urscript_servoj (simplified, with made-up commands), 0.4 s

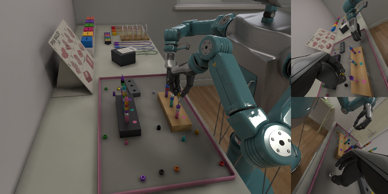R joints 51 72 -45 135 85 -60 -15, 386 -201 54, 1 0 -100, 35 94 1, 27, tips 15 26 125, 24 68 125, 7 68 126. L joints 74 36 -46 129 71 -91 23, 439 80 157, 0 0 -100, -57 82 0, 8, tips 15 -35 124, 24 -56 125, 6 -59 125. Torso joints 203. Base. Camera 686 693 547, -17 -83 -54, -98 18 3
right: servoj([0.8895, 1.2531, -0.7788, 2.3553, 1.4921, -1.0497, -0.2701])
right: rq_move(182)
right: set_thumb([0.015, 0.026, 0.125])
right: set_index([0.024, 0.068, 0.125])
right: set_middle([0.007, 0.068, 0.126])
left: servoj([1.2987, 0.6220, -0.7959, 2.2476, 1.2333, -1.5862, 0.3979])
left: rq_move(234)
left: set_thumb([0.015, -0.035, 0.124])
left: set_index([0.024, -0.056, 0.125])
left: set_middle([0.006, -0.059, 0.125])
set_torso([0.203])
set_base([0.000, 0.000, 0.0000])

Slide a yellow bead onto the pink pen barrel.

right: servoj([0.8892, 1.2523, -0.7794, 2.3550, 1.4907, -1.0499, -0.2693])
right: rq_move(181)
right: set_thumb([0.015, 0.025, 0.125])
left: servoj([1.2910, 0.6228, -0.7993, 2.2547, 1.2250, -1.5814, 0.4007])
left: rq_move(255)
left: set_thumb([0.016, -0.044, 0.121])
left: set_index([0.023, -0.052, 0.124])
left: set_middle([0.006, -0.054, 0.123])
